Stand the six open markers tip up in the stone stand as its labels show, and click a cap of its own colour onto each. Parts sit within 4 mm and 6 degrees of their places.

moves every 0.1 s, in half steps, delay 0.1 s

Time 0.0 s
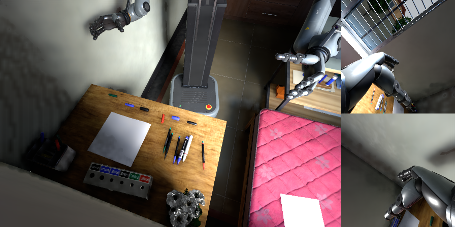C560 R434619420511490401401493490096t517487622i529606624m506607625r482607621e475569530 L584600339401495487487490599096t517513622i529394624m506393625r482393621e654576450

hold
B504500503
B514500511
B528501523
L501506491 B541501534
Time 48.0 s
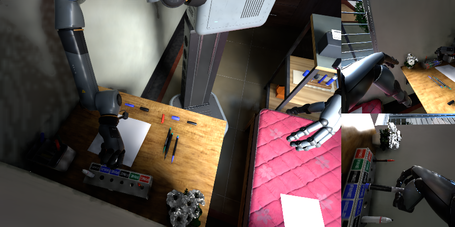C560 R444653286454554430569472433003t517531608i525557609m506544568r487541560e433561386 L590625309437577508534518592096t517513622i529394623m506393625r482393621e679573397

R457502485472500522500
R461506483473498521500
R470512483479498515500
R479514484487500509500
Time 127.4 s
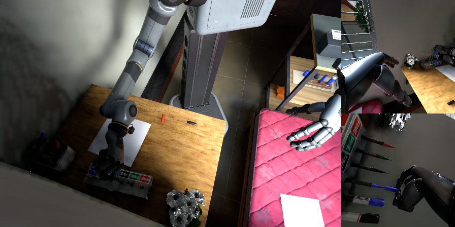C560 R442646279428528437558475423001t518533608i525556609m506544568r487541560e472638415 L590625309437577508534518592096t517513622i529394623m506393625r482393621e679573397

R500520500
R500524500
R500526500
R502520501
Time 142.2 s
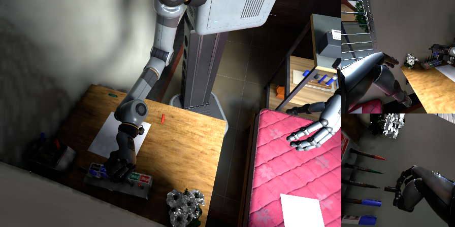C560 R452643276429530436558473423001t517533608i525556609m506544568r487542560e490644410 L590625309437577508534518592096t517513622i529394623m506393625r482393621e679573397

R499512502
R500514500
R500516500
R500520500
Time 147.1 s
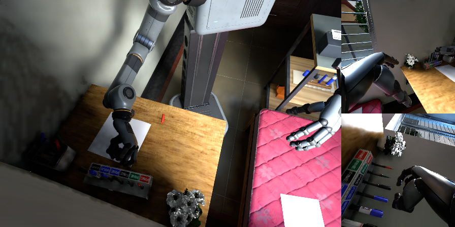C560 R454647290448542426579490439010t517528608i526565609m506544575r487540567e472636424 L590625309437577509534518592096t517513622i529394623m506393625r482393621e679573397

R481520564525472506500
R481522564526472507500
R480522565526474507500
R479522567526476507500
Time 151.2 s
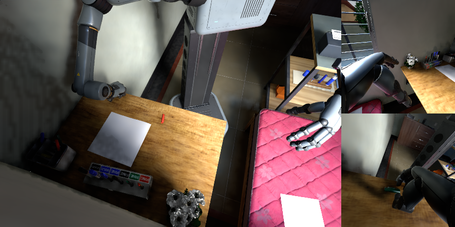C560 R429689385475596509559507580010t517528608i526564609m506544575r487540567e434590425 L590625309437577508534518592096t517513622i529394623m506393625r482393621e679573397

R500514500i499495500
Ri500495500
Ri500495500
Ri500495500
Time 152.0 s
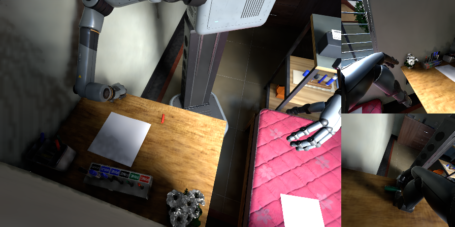C560 R429691385475596509559508581001t517532606i525556608m506544573r487540565e434592425 L591625309437577508534518592096t517513622i529394623m506393625r482393621e679573397

R500496500m500500497r500500497
R500488500
R500478500t500504499m500500497r500500497
R500472500498502499500t500503499m500500497r500501498
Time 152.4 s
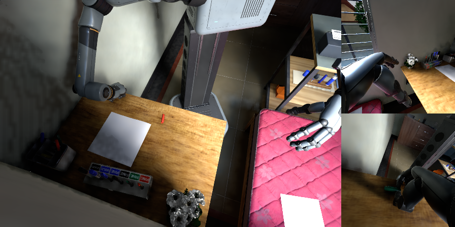C560 R429690385475596509559508581000t518533607i525555609m506544570r487540562e434591425 L590625309437577508534518592096t517513622i529394623m506393625r482393621e679573397

R503466492495506497500m500500498
R503460483492510495500i500498499r500501500
R508458469485516490500m500500501
R512460458480522487500
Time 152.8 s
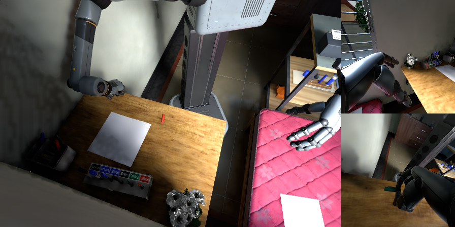C560 R430682382479598505564510577000t517533607i525555609m506544568r487541560e433587427 L591625309437577508534518592096t517513622i529394623m506393625r482393621e679573397

R514464448476524485500
R515468443475522487500
R518470438475522487500t501503499m500500499
R519472436475524487500
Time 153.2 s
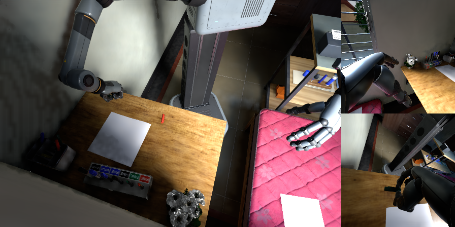C560 R433674370489599491577515562000t517533607i525555609m506544568r487541560e435587432 L590625309437577508534518592096t517513622i529394623m506393625r482393621e679573397

R520472435475524487500t501502499e511532505
R520472432475522487500t501503499e512534503
R520474432475522487500t501502499m500500501e512534500
R521476433474522488500
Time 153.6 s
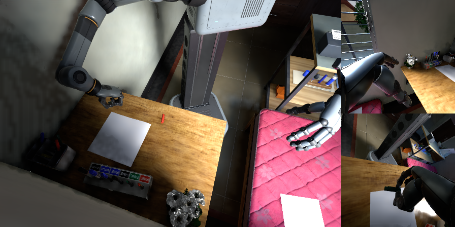C560 R438667354496596474588516545000t517533607i525555609m506544568r487541560e437594433 L590625309437577508534518592096t517513622i529394623m506393625r482393621e679573397

R522476431474520488500
R522476428473520487500
R521476430473522487500
R523474430473522487500
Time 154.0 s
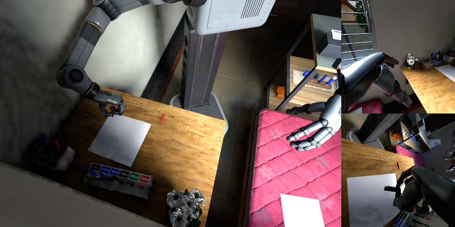C560 R443662338500590456595514527000t517533607i525555609m506544568r487541560e440601432 L590625309437577508534518592096t517513622i529394623m506393625r482393621e679573397

R523474430471520489500t501503499
R523474430471520489500t501504499i500497499m500500499
R523474430473520487500m500500498r500500499
R522476431473520487500i500496498
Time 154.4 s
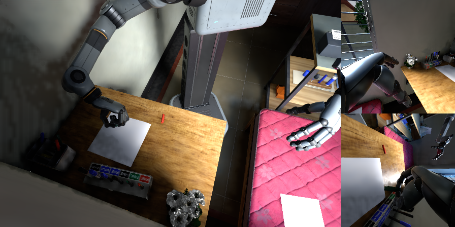C560 R449656322499579439599508509000t517533607i525555609m506544568r487541560e443609430 L590625309437577508534518592096t517513622i529394623m506393625r482393621e679573397

R522476431471520489500m500500498r500501498e531548484
R522476431471520489500e533548481
R522476431473520490500e534546479
R524476432473520490500e536544478
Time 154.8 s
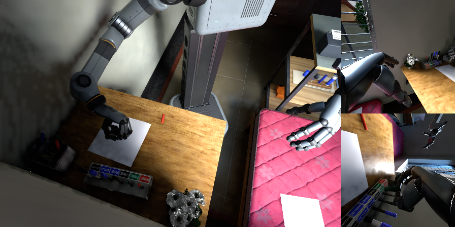C560 R453650306495565424600499493000t517533608i525555608m506544566r487542558e449618426 L590625309437577508534518592096t517513622i529394623m506393625r482393621e679573397

R523478434471522489500
R522480436471522489500
R520480435472522492500
R519484436472522492500
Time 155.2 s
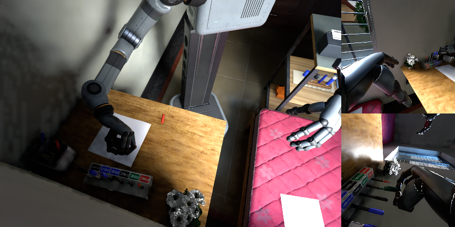C560 R458644291487549414597487478000t517533608i525555608m506544566r487542558e457628420 L590625309437577508534518592096t517513622i529394623m506393625r482393621e679573397

R518490438473522490500
R517496440475520491500
R512504451480514494500t501505498i500497499m500501499
R506512464488510497500
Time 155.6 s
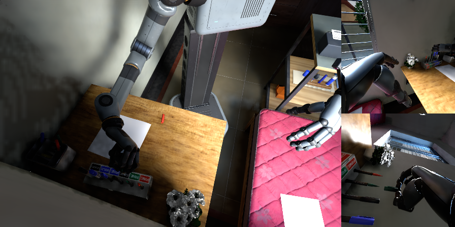C560 R462642277477533409591475468000t517533608i525555608m506544566r487542558e469637412 L590625309437577508534518592096t517513622i529394623m506393625r482393621e679573397

R502510482t500504498
R500504496t500502499i500498499m500500501r500499501
Rm500499502
Rm500499503r500499502
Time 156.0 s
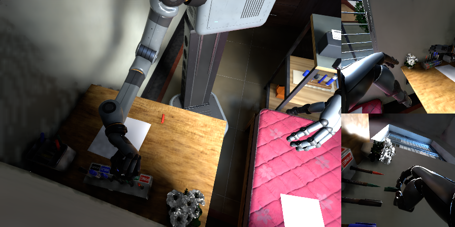C560 R462643274474530408590473466000t516534608i525555609m506545565r487542559e475639408 L590625309437577508534518592096t517513622i529394623m506393625r482393621e679573397

hold
hold
R497502501498500489500
R497506501494500480500
R500508500495500485500
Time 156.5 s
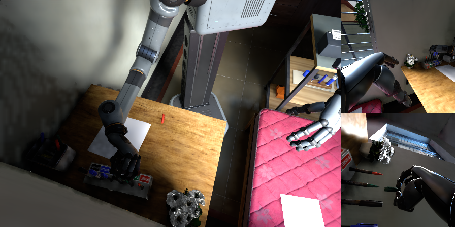C560 R462643274476530408588468466000t516533608i525555609m506544568r487541560e475640408 L590625309437577508534518592096t517513622i529394623m506393625r482393621e679573397

R500508500
R500506500
R500508500
R500512500
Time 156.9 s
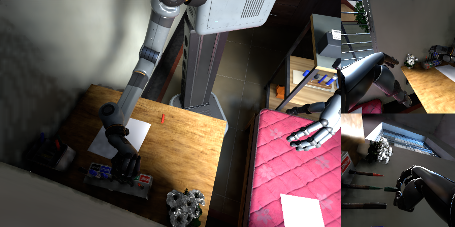C560 R462645274477530407587463467000t516533608i525555609m506544568r487541560e478641407 L590625309437577508534518592096t517513622i529394623m506393625r482393621e679573397

R500516500
R500520500
R500522500
R499524502
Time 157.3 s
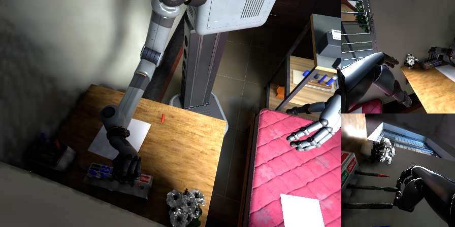C560 R462649274477530407587463467000t516533608i525555609m506544568r487541560e480641406 L590625309437577508534518592096t517513622i529394623m506393625r482393621e679573397

R499524502
R500518500
R500512500
hold
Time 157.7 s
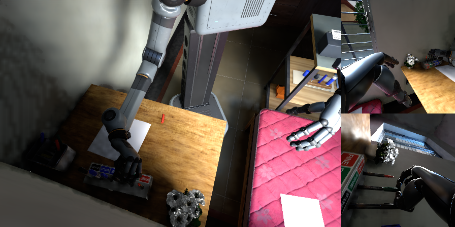C560 R462654274477530407587463467000t516533608i525555609m506544568r487541560e482642405 L590625309437577508534518592096t517513622i529394623m506393625r482393621e679573397

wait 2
R500500500t501501500i500499500
R500502500t501500500i500499500
R500500500t500499500i500501500
R500496500t500498500i500502500
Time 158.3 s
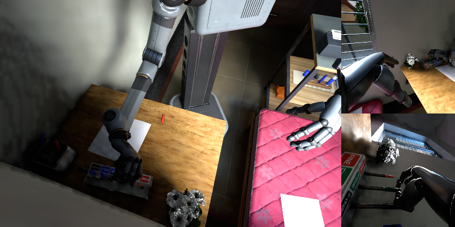C560 R462654274477530407587463467000t517533608i525555609m506544568r487541560e482642405 L590625309437577508534518592096t517513622i529394623m506393625r482393621e679573397

R500490500t500498500i500503500
R500482500t500497500i500503500
R503476499t500497500i500506500m500500503r500499502
R508474498t500499500m500500505r500499504e498500503
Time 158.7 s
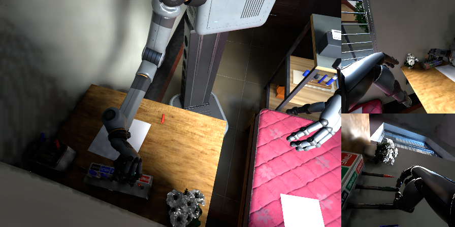C560 R462652274477530407587463467004t517531608i525558609m506544568r487541560e481642406 L590625309437577508534518592096t517513622i529394623m506393625r482393621e679573397

R519482496m500500505r500499505e507502500
R529494492t501500500m500500504r500500504
R523506493
R508516498
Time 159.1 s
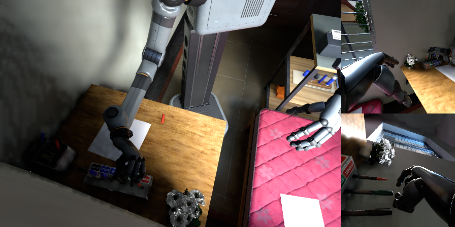C560 R466648273477530407587463466008t517529608i525563609m506544573r487540565e482642406 L590625309437577508534518592096t517513622i529394623m506393625r482393621e679573397

R502524501r500500501e500500500
R499530502t501500500e493498503
R497534501
R497536498t505498501
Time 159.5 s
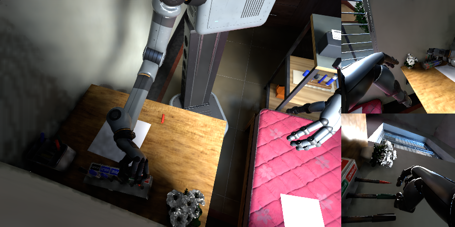C560 R467651273477529407587464467006t513531607i525563609m506544574r487540567e482642406 L591625309437577508534518592096t517513622i529394623m506393625r482393621e679573397

R498532496t506497502
Rt507495503
Rt509494503
R498526496t510494503
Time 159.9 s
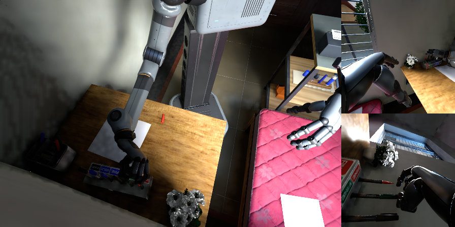C560 R467652273477529407587464467004t510533605i525563609m506544574r487540567e482642406 L591625310437577508534518592096t517513622i529394623m506393625r482393621e679573397

Rt512493504 L499502494
Rt513493504
R497524498t514493504
R493514496t514493503
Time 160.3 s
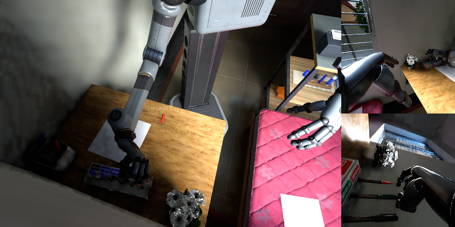C560 R467652273477529407587465467005t511532606i525563609m506544574r487540567e482642406 L591625310437577508534518592096t517513622i529394623m506393625r482393621e679573397

R490504494t514493503 L494502494
R492496495t514493503
R495490497
R499480502
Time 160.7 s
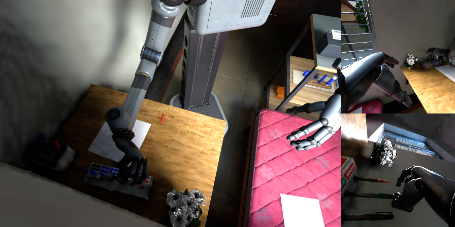C560 R466649272477530408587464466009t521528608i525563609m506544574r487540567e480641406 L591625309437577508534518592096t517513622i529394623m506393625r482393621e679573397

R501472506499502497500t506497501 L499500497
R504474512498506492500t503499500
R509480520500512486500t495503499
R512486522500520481500t492504498
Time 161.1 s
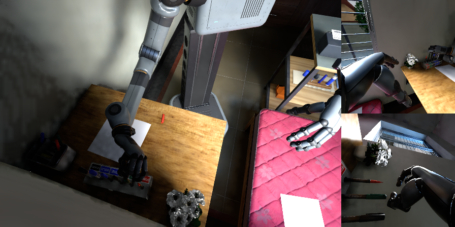C560 R467644274475531408584461463013t528524610i525563609m506544574r487540567e478641409 L590625309437577509534518592096t517513622i529394623m506393625r482393621e679573397

R514492523499524478500t492503499i500502500e524504537
R516496520499526476500t494501499e517500537
R514498519500528474500
R516498520502528475500
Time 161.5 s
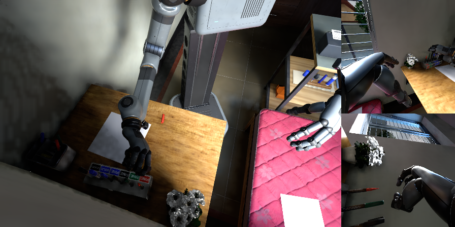C560 R470642279465537414568447449010t518528608i526565609m506544574r487540567e482641417 L591625309437577508534518592096t517513622i529394623m506393625r482393621e679573397

R517498518502528475500
R517498518502528475500
R517498518499528476500
R516500520499528476500e570506509
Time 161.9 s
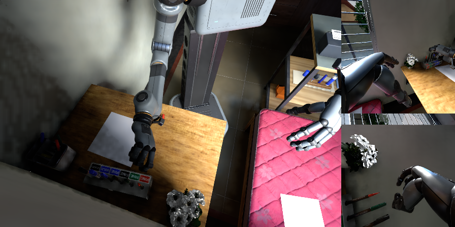C560 R473642284455546423544437436010t517528608i526565609m506544574r487540567e490642422 L591625309437577508534518592096t517513622i529394623m506393625r482393621e679573397

R516502520502528475500e547500511
R516502520502526475500e527498513
R515502521500526474500e517498511
R517504522502526475500e505498510
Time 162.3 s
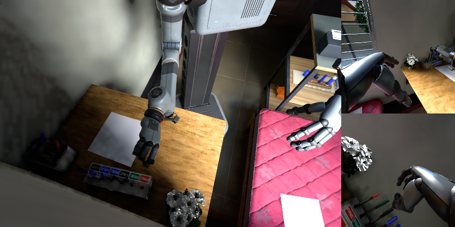C560 R476643288450556434517431429010t517528608i526565609m506544574r487540567e502643424 L591625309437577508534518592096t517513622i529394623m506393625r482393621e679573397

R517504522502526475500e499496509
R516506524502528475500e497498508
R514506526502528475500e495500504
R515508529502526475500e493500503
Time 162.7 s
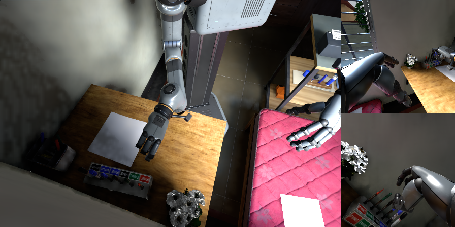C560 R479644294450566444488431428010t517528608i526565609m506544574r487540567e502642426 L591625309437577508534518592096t517513622i529394623m506393625r482393621e679573397

R514510530500526474500e493498503
R514510530501526472500e492500502
R515512533503524473500e491500499
R514512535503524473500e490500501
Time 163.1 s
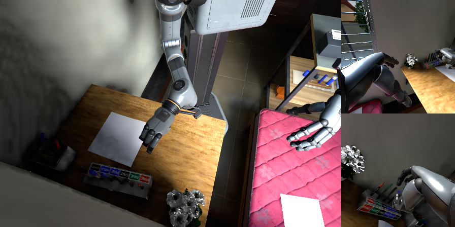C560 R482647301455577454461437433010t517528608i526565609m506544574r487540567e500642427 L590625309437577508534518592096t517513622i529394623m506393625r482393621e679573397

R511514538503526473500e488500500
R512516541503526473500e487498501
R513518544503526473500e486498503
R512518545503528473500e486498503
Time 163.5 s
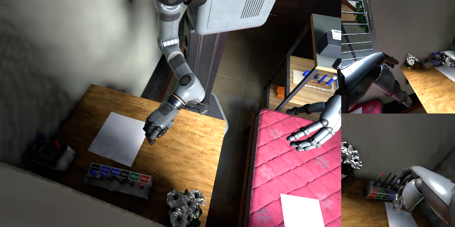C560 R485650310464586463437448442010t517528608i526565609m506544574r487540567e498642428 L590625309437577508534518592096t517513622i529394623m506393625r482393621e679573397

R509518546502528475500e483498504
R508520548503528476500e482496505
R508524550503528476500e483496508
R509526553502530478500e484494511
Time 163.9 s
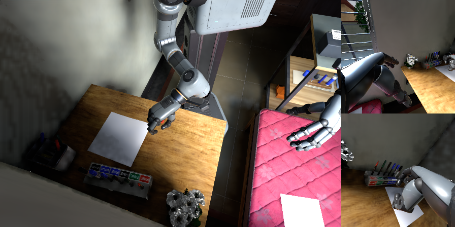C560 R488655321474592471417463457010t517528608i526565609m506544574r487540567e494641429 L591625309437577508534518592096t517513622i529394623m506393625r482393621e679573397

R506524554501532479500e482494510
R505526553501532479500e491494514
R505528553501532479500e516494524
R505528553500532481500
